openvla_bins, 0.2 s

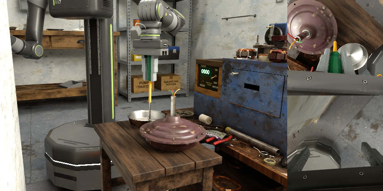R -679 -85 1135, 0 98 21, -93 -8 36, 110. L 20 -60 848, 0 98 20, -81 -12 57, 20. Camera 778, 0 -98 -21

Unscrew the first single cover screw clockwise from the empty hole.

128 128 128 128 128 128 255 128 125 127 128 128 128 1
